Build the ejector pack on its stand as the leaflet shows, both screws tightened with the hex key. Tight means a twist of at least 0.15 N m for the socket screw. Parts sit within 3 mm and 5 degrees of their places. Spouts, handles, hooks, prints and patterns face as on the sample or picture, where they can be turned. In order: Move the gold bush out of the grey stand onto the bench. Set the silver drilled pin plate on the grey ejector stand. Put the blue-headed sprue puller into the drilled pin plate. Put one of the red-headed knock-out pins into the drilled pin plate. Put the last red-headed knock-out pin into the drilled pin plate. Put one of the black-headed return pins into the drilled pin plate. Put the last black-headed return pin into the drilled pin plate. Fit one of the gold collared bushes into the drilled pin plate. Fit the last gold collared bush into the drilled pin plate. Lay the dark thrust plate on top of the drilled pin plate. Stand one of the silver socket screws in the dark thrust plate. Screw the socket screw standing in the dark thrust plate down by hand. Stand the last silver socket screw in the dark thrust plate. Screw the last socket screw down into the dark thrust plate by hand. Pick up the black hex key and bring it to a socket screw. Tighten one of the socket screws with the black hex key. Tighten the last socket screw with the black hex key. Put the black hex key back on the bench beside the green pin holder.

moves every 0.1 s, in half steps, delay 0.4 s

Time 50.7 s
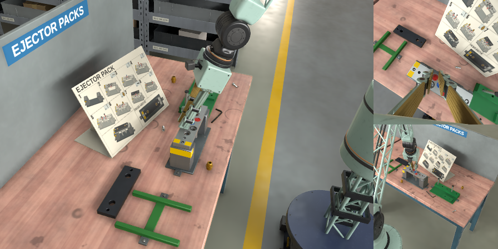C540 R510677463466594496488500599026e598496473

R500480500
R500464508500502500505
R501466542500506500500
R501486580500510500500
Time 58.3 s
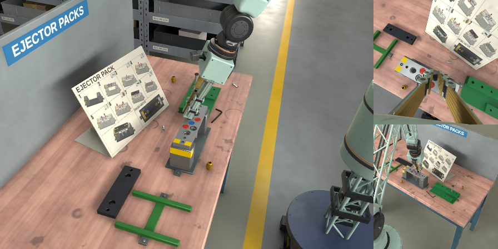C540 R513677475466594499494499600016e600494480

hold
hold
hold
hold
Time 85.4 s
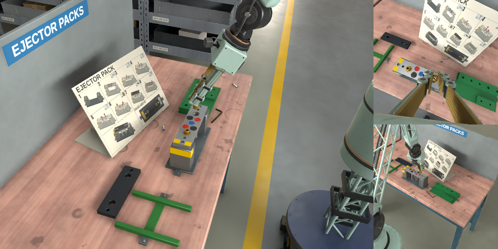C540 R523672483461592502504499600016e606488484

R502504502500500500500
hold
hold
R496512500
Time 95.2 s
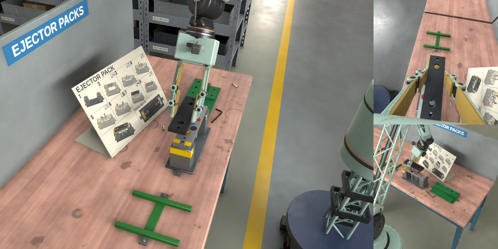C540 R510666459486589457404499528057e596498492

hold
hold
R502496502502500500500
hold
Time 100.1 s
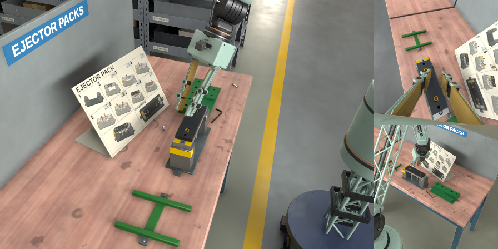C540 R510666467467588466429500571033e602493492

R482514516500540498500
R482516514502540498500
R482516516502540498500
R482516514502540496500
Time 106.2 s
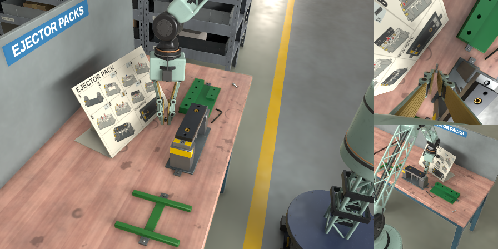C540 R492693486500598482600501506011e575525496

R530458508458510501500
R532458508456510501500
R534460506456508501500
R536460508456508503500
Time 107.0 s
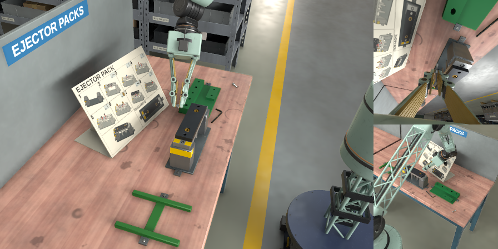C540 R504675488493575434600501491011e582521523

R542478509458508507500
R542492509458508507500
R538506510458508509500
R530518510462508508500
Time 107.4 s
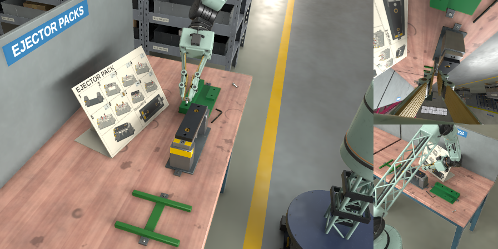C540 R511667489485555417599501483011e585523535

R518526506468508508500
R508520502480504504500
R502510500
hold
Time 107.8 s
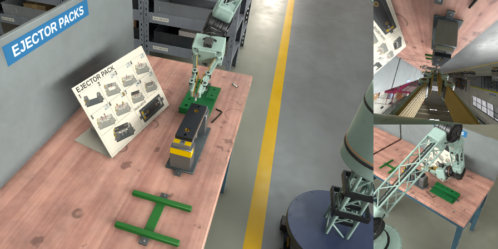C540 R520665491477530407597500476011e584532548

hold
hold
R502508500
R504518500
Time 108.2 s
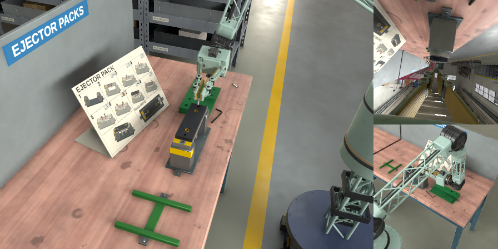C540 R522668492473515405596500473011e580545554

R504522500
R502520500
R500518500
R498516500
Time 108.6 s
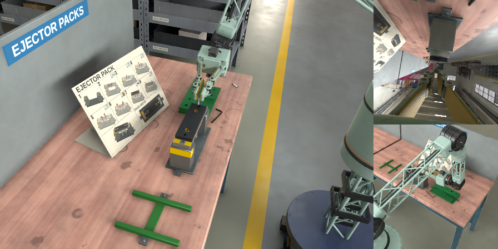C540 R522668492473515405596500473011e580544554

R500510500
hold
hold
hold
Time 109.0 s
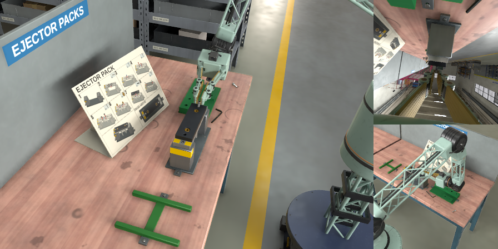C540 R523673492473515405596500473011e579548555

hold
hold
R500500500500498500512
hold
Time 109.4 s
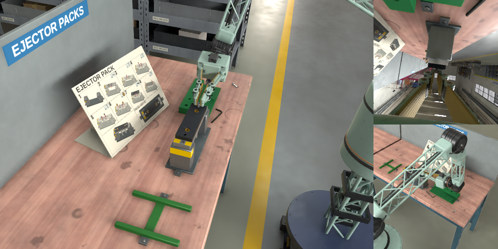C540 R523674492473515405596500473011e579549555

R500500502500500500500
hold
R500500500
hold
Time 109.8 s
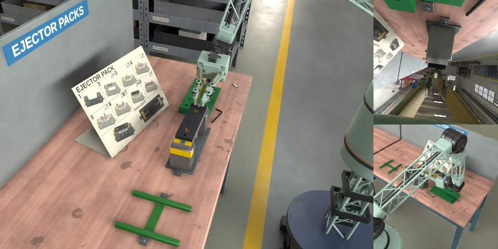C540 R523674492474515405596500473019e579549555

hold
hold
R500486500502498498500
R500474498508498498500
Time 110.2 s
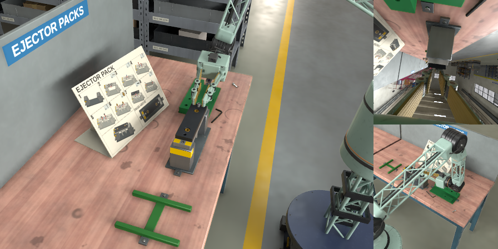C540 R523674492473515405596500473023e579549555

R500476496520494496500
R500490496530488494500
R498498496534486492500
R498500496536486492500
R500500496538486494500
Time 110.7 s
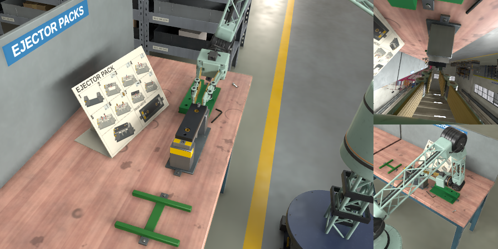C540 R522672492474517405597500474024e580546554

R500500496540486493500
R500498496540486495500
R500498496540486495500
R498498498538486498500
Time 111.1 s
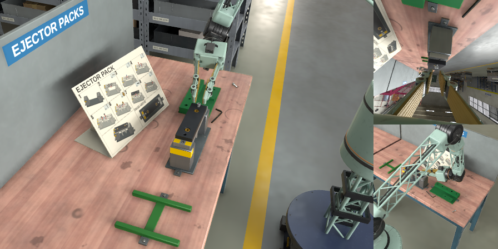C540 R522671491483538409598500482024e583532546

R498498496538486498500
R498500496540486499500
R500500496540486499500
R500498496540488499500
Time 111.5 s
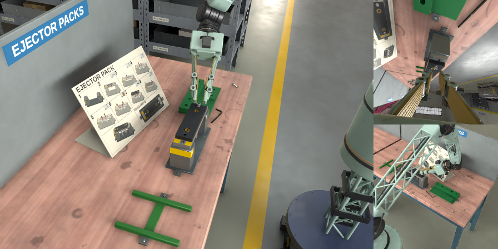C540 R523671490493561421600500492024e587520535

R500500496540488501500
R500498494540486501500
R500500496538486501500
R500500496538486504500
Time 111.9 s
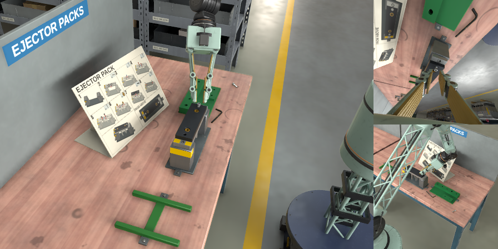C540 R522670490501579439600500502024e590510522

R502500496538486506500
R500498496540486505500
R500498496540486505500
R500500496536488506500
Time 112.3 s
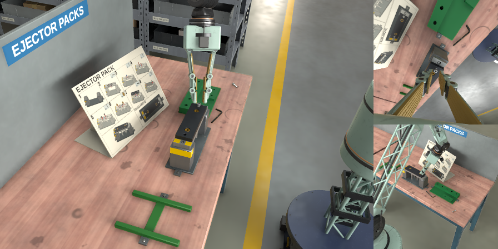C540 R522670489504592461599500511024e594503508

R502500496530490506500
R500500498520494504500
hold
hold
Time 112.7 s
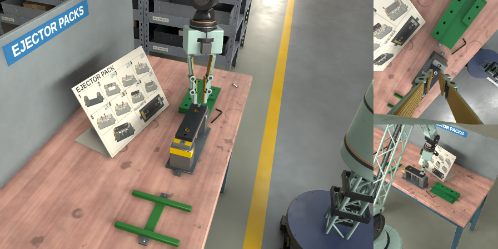C540 R521670489503599486598500520024e597498495

hold
hold
hold
hold
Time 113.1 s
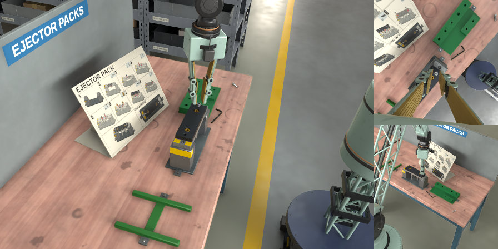C540 R521670488500600500597500525024e598496488

R502506500500488500500
R502512500500478500500
R502516500500470500500
R500518500500470500500
R500516500500470500500
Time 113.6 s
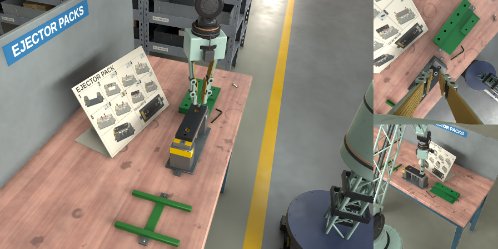C540 R521670488500600500597500525023e598496487

R500514500500476500500
R502506500500486500500
R502502500
hold
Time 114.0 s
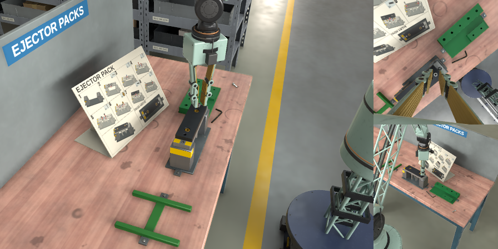C540 R522673488500600500590500545023e597497487

R500500500500500500477
hold
hold
hold
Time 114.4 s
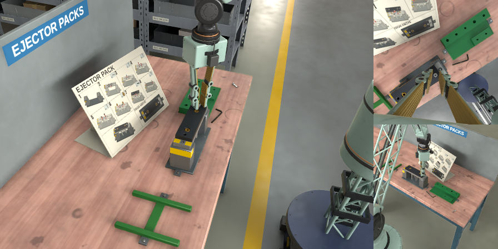C540 R522674488500600500585500553024e596498487

hold
hold
hold
hold
R500500500500506500500
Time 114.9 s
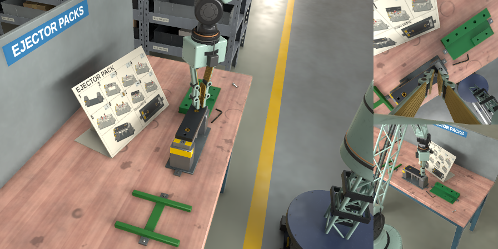C540 R522675488500600500585500553012e596498487

R500500500500534500500
R500500500500566500500
R502500500500584500500
R502500502500588500500
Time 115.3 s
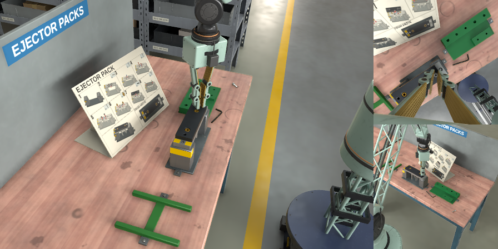C540 R522675488500600500585500553011e596498487

R502500502500588500500
R502500500500586500500
R502500500500586500500
R502500500500588500500
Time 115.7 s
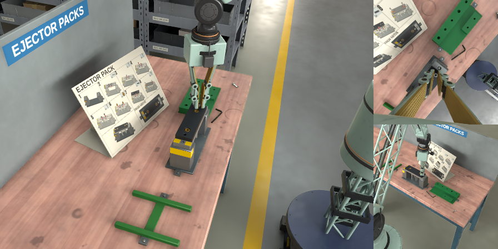C540 R522675488500600500599500517011e596498487

R502500502500588500500
R502500502500586500500
R502500500500586500500
R502500500502574500500
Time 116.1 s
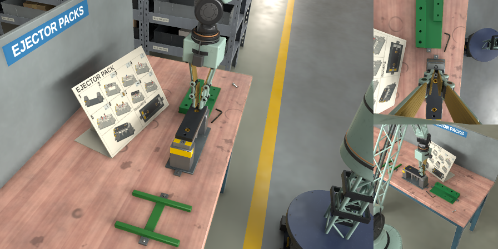C540 R522675488500600500590500456011e596498487

R502500500502552500500
R502500500500532500510
R502500502500516500508
R502500502502506500500
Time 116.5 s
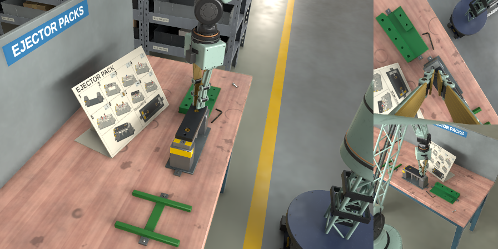C540 R521675488500600500547500411011e596498488

R500498500502502500500
hold
hold
hold
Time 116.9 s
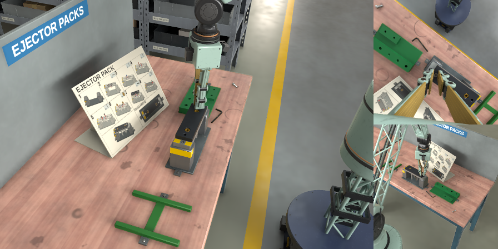C540 R522675488500600500521500402015e596498488

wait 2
R500500500500466500500
R500500500500430500500
R500500500500412500500
R500500500500412500500
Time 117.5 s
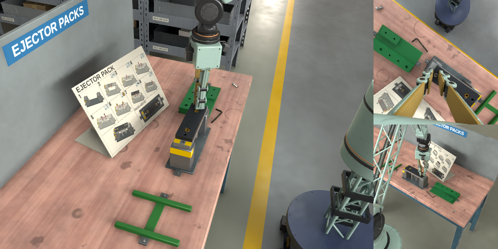C540 R522675488500600500520500402019e596498487

R500500500500412500500
R500500500500412500500
R500500500500414500500
R500500500500414500500
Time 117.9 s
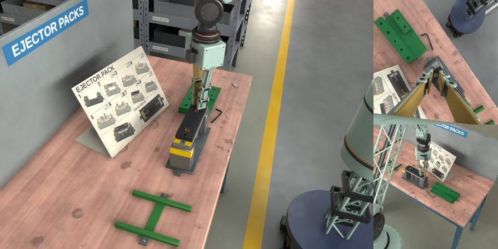C540 R522675488500600500549500413019e596498487

R500500500500414498500
R500500500500412498500
R500500500500412500500
R502500500500412500500
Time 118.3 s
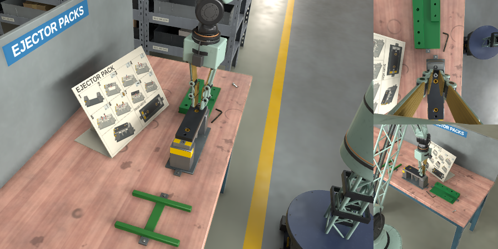C540 R522675488500600500594500465019e596498487

R500498500500414500500
R498500500500414500500
R500500500500414500500
R500500500500412500500
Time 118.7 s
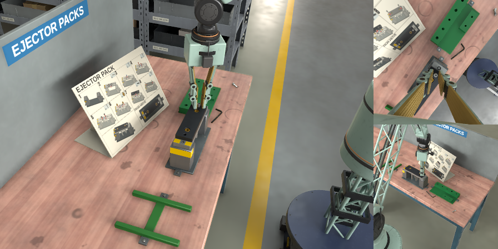C540 R522675488500600500596500527019e596498487

R500500500500412500500
R500500500500412500500
R500500500500412500500
R500500500500414500500
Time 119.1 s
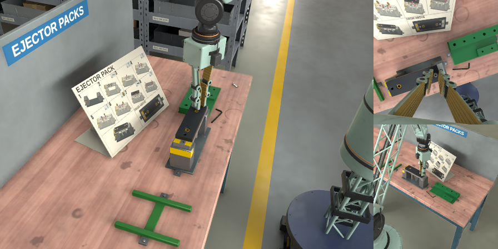C540 R522675488500600500563500578019e596498487

R500500500500414500500
R500500500500412498500
R500500500500412500500
R500500500500414500500
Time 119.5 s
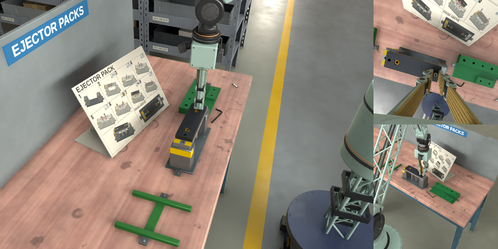C540 R522675488500600500505500600019e596498487

R502500500500414500500
R500500500500412500500
R500500500500412500500
R500500502500414500500
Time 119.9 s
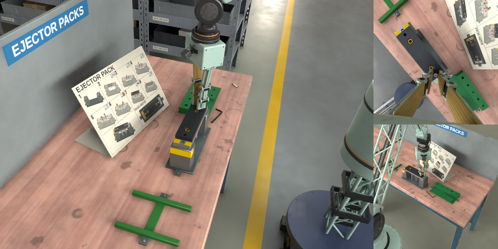C540 R522675488500600500445500584019e596498487

R500500500500414500500
R500500500500414500500
R500500500500412500500
R500500500500412500500
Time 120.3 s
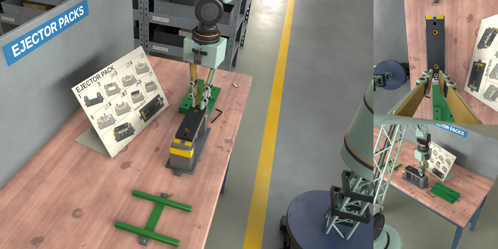C540 R522675488500600500407500536019e596498487

R500500500500412500500
R500500500500414500500
R500500500500414500500
R500500500500412500500
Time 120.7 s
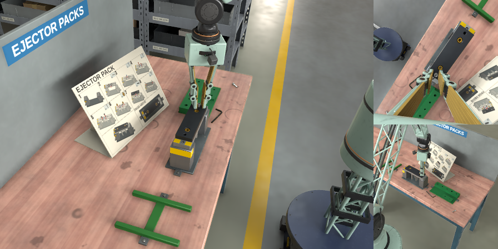C540 R522674488500600500403500475019e596498488

R500500500500420500500
R500500500500440500500
R500500500500464500481
R500500500500480500500
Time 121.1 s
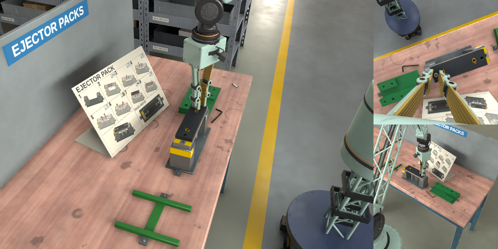C540 R522675488500600500436500423019e596498487

R500500500500502500500
R500500500500538500500
R500500500500570500500
R500500500500586500500
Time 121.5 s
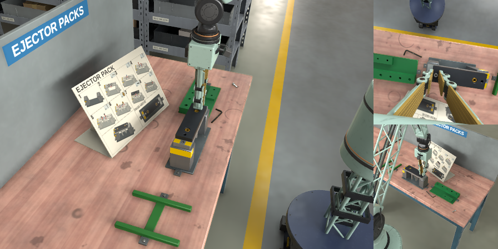C540 R522675488500600500476500403019e596498487

R500500500500588500500
R500500500500588500500
R500500502500588500500
R500500502500588500500
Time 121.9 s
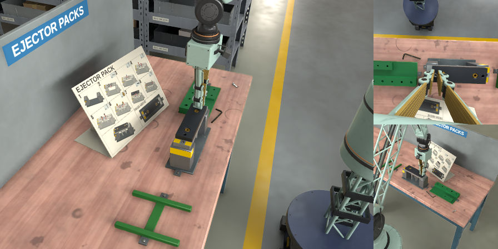C540 R522675488500600500456500410011e596498487

R500500502500586500500
R502500500500586500500
R502500500500588500500
R502500502500588500500
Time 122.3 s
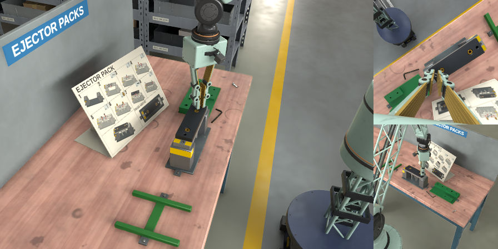C540 R522675488500600500415500447010e596498487

R502500502500586500500
R502500502502586500500
R502500500500586500500
R502500500500588500500
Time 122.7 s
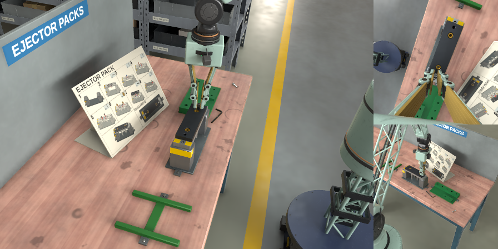C540 R522675488500600500401500515010e596498487

R502500502502588500500
R502500502500586500500
R502500502500586500500
R502500500502588500500
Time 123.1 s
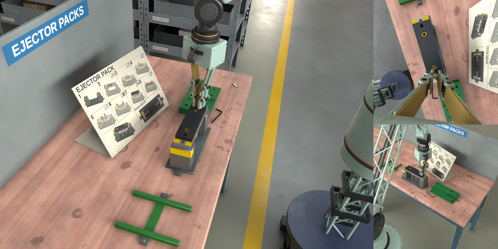C540 R521675488500600500423500564010e596498488

R504500500502588500500
R502500500500586500500
R502500500500586500500
R502500500500586500500
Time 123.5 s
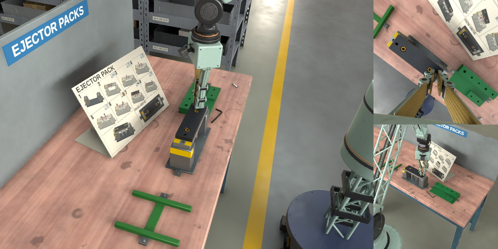C540 R521675488500600500475500597010e596498488

R502500500500588500500
R502500500500588500500
R502500500500588500500
R502500500500586500500
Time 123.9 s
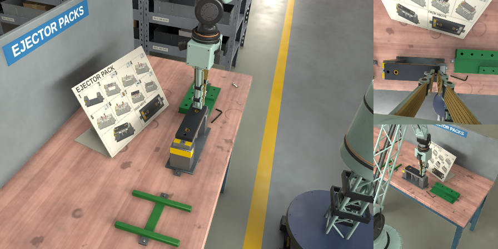C540 R521675488500600500543500590010e596498488

R502500500500586500500
R502500500500586500500
R502500500500588500500
R502500500500588500500
